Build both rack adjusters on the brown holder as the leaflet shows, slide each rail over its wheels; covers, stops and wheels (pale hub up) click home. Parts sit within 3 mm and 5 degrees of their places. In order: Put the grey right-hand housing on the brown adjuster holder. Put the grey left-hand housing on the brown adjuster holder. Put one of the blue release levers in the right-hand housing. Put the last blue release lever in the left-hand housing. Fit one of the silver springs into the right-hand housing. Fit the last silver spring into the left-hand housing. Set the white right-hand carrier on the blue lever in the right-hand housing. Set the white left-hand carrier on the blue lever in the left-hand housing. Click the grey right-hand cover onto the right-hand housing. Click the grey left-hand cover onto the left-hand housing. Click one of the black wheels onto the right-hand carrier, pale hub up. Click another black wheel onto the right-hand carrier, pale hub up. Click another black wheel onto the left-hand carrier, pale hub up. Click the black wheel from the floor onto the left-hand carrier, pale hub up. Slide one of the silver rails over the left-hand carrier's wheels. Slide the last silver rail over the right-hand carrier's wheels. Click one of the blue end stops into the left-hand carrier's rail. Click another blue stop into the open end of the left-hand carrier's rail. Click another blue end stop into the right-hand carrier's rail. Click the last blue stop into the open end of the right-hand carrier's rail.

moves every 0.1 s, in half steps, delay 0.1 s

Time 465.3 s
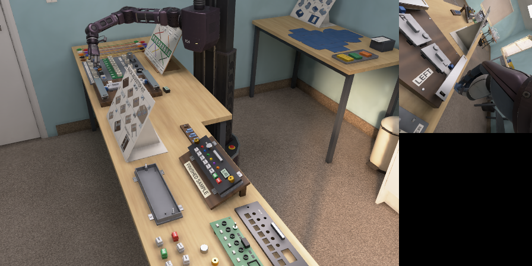C533 R347701726483598487541495409003t513532604i520547606m504548605r492534548l483532545e388647799

R501548504
R502534501
R502516499
R502504499
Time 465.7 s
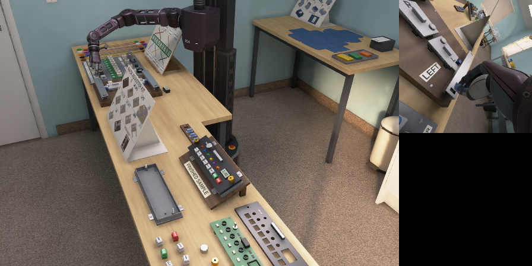C533 R347708727483598486541495409003t513532604i520547606m504548605r492534548l483532545e388649798

hold
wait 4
R504502499
R504506499
R504508499
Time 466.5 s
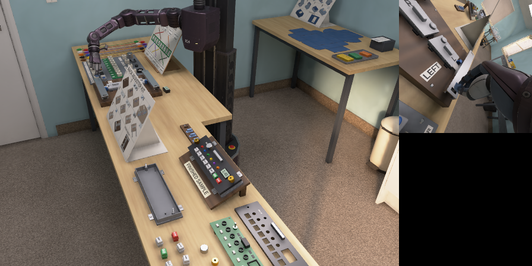C533 R347709727483598487541495409003t513532604i520547606m504548605r492534548l483532545e388649797

R504508499
R506510500501502502500
R506510500
R504510501
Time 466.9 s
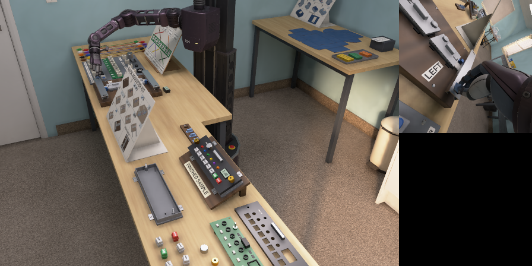C533 R348712727482598487540495409003t513532604i520547606m504548605r492534548l483532545e388650798

R502510499
R502512499
R502516499
R500498500
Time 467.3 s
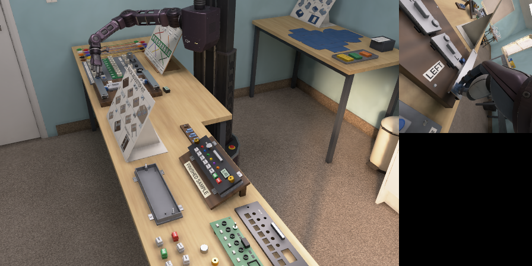C533 R348712727482597486540495409002t512532604i520547606m504548605r492534548l483532545e388650797

R500498500
R499500498500500500500
hold
Ri498490496
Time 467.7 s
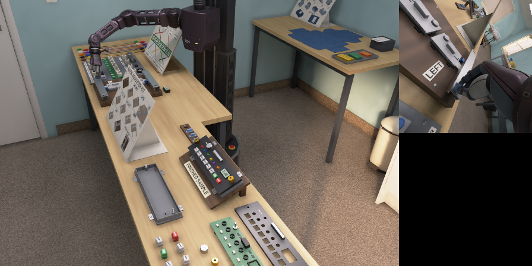C533 R348712727482597487541495409003t512533604i520547606m504548605r492534548l483532545e388650798

hold
hold
R502494499
R502490499
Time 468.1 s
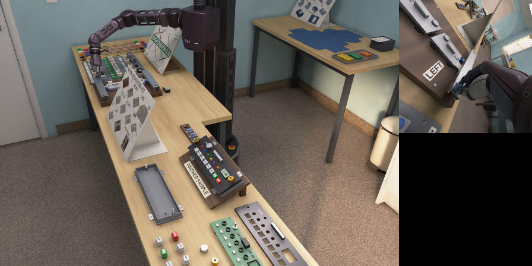C533 R348712727482597487541495409003t512533604i520547606m504548605r492534548l483532545e388650798

R502488499
R504492499
hold
R502498499
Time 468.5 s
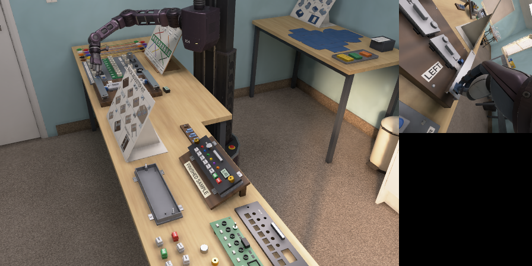C533 R348710727482597487541495409003t512533604i520548606m504548605r492534548l483532545e388650798

hold
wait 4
R502500499498500501500
R502502499496500499500
R502506499494500500500
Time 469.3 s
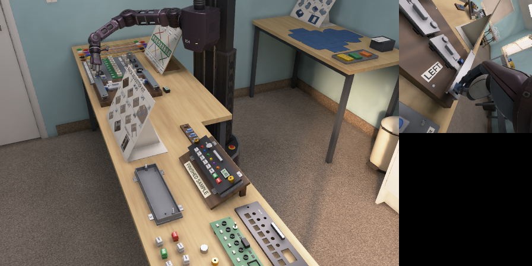C533 R348711727482597485541494409003t512533604i520548606m504548605r492534548l483532545e388650798

R502508499494500500500
R502510501
R502510499
R502512499
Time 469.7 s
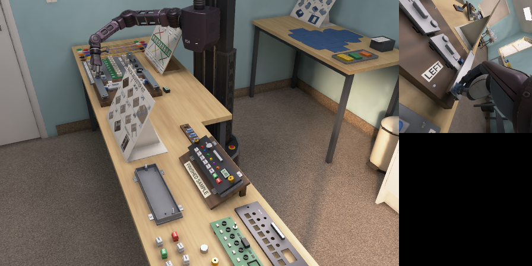C533 R348712726482597482541491409003t512533604i520548606m504548605r492534548l483532545e388651798

R502516499
R500500500500500500500
hold
hold
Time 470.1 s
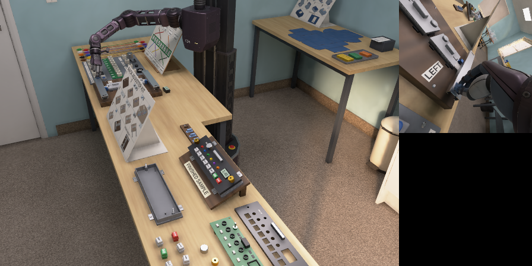C533 R348712726482597482541490409003t512533604i520548606m504548605r492534548l483532545e388651798

R504502499502500499500
hold
Ri498491496
R502500499
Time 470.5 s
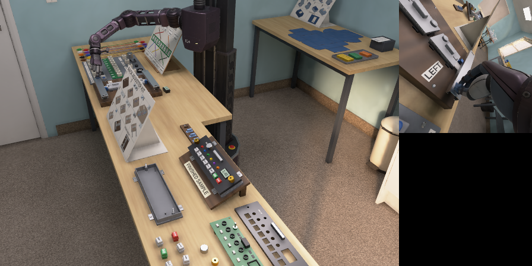C533 R348712726482597482540491409003t512533604i520548606m504548605r492534548l483532545e388651798

R502498499
R502492499
R502490499
R502490499
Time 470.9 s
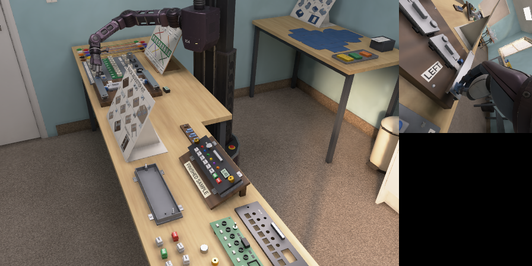C533 R348711726482597483541491409003t513533604i520549606m504548605r492534548l483532545e388650799

R502492499
hold
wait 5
R504500501
R502504501499496502500
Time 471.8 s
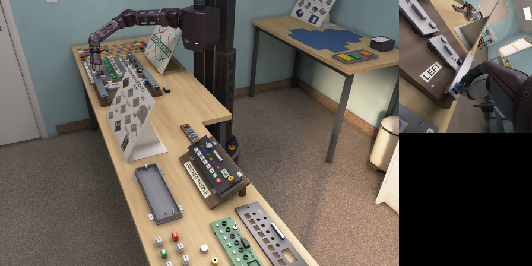C533 R348710726482597482541491409003t513533604i520549606m504548605r492534548l483532545e388650799

R502508501497496503500
R502510501
R502510501498498501500
R502510499
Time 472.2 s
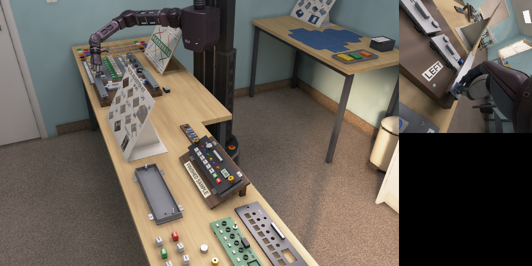C533 R348712727482596481542490410003t513533604i520549606m504548605r492534548l483532545e388651799

R502512499
R502516499
R502500499
R502498499
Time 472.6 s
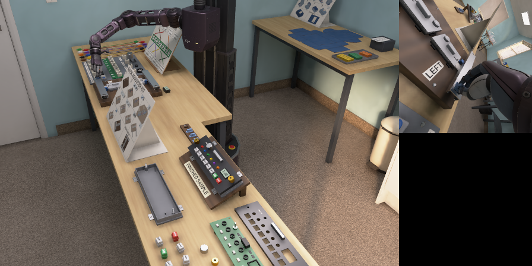C533 R348712727481596479543489410002t512533604i520548606m504548605r492534548l483532545e388651799

hold
hold
hold
hold
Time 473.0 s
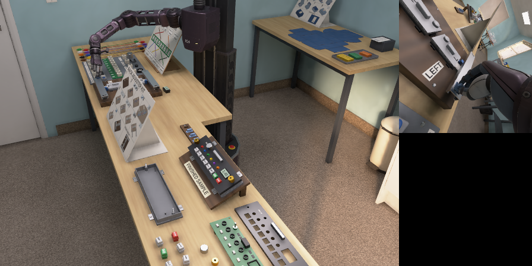C533 R348712727482596480543489410003t513533604i520549606m504548605r492534548l483532545e388651799

R502498499
R502496499
R500494500
R498492499
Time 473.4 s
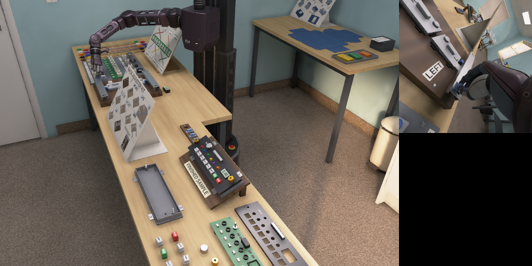C533 R348712727482596480543490410003t513533604i520549606m504548605r492534548l483532545e388651799

R498494499
R498496499
hold
hold
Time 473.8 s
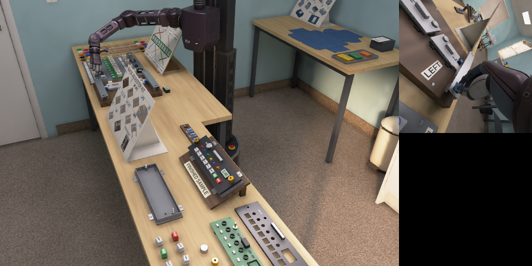C533 R347711727482596480543490410003t513533604i520549606m504548605r492534548l483532545e388651798

hold
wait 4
R502498499502500501500
R504500499504500505500
R503504497504500505500
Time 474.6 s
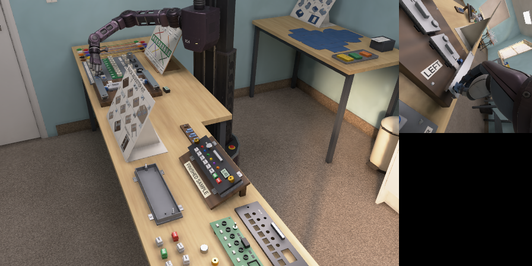C533 R347711727480596481543491410003t513533604i520549606m504548605r492534548l483532545e388651799

R502508499
R502510499
R502510499501500502500
R502510499
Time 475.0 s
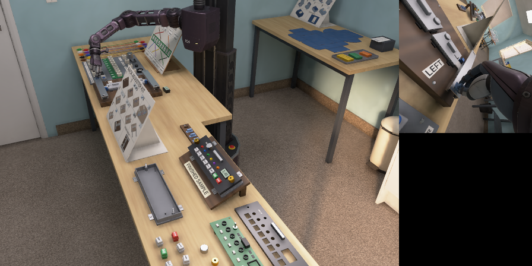C533 R347713726479596482543493410003t513533604i520549606m504548605r492534548l483532545e388651798

R502510499
R502510499
R502510499
R502510499
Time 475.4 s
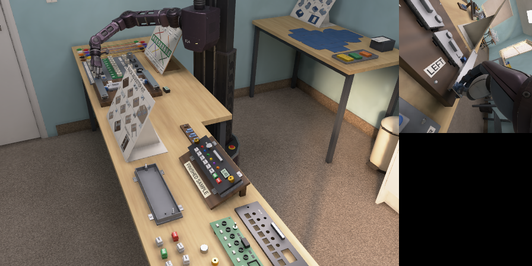C533 R347714726479596482543493410003t513533604i520549606m504548605r492534548l483532545e388652798

R502500499
hold
hold
hold
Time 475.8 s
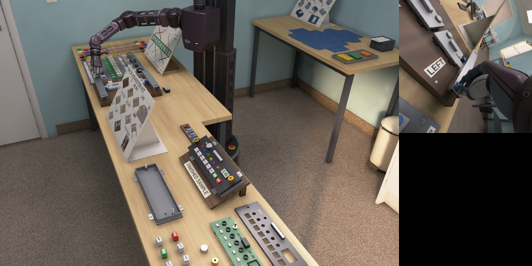C533 R347714727479596482543493410003t513533604i520549606m504548605r492534548l483532545e388652798

hold
hold
R502506499
R502510499
R502514499
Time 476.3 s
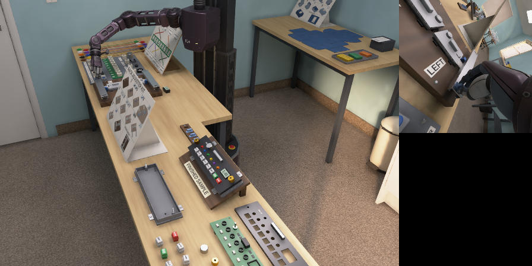C533 R347714727478596482543493410003t513533604i520549606m504548605r492534548l483532545e388652798

R502518499
R502518499
hold
hold
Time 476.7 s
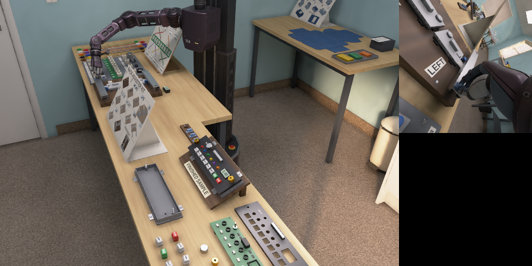C533 R347715727478596481543492410002t513533604i519548606m504548605r492534548l483532545e388652798

hold
R501512498i499494498
R501506498
R501500498
R502496499
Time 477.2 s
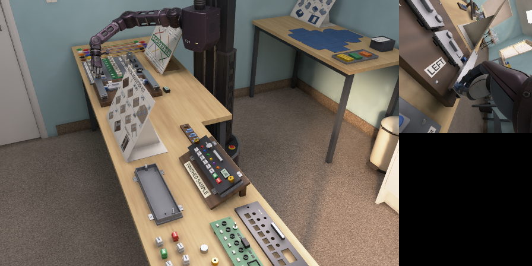C533 R347715727479596482543493410003t513533604i519549606m504548605r492534548l483532545e388652798

R502496499
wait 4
Rt501511496i500497499m500495498
Rt500501500i500499500m500499500
Rt500498500i500502500m500502500
Rt500496500i499504500m500504500
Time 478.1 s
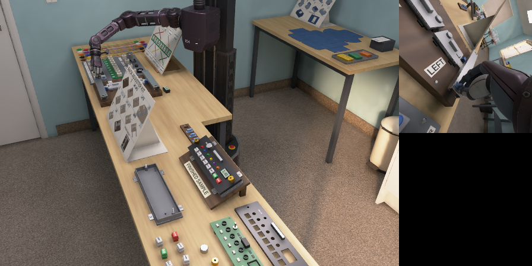C533 R347714727479596482543493410004t513533604i520550606m504549606r492534548l483532545e388652798

hold
Ri500503500
Rt500497500i500501499r500500502l500500501
Ri501499499m501500499r500500503l500500503
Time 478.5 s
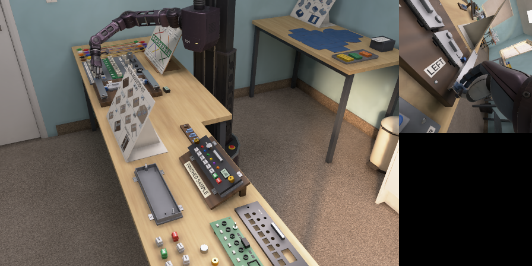C533 R347714727479596482543493410012t513529604i519554606m504553606r492534548l483532545e388652798

R502496499l500500502
R502490499t500499500r500501503
R502482499r500500503l500500501
R502472499
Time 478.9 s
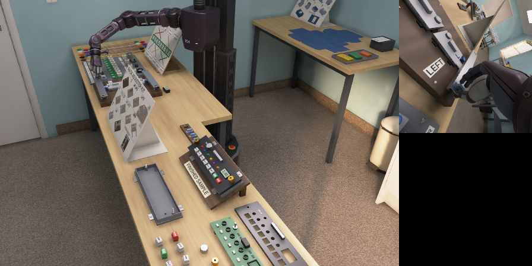C533 R347712726479596482543493410014t513527604i520553605m505553605r492535553l482532548e388651799

R502464499l500500501
R502460499r500500502l500500501
R502466499
R504472499
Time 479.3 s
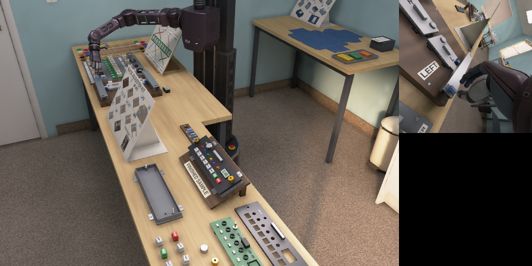C533 R347705727479596482543493410014t513527604i520553605m505553605r492534555l482532549e389649800

R502482499r500499501l500501501
R502492499
hold
hold
hold
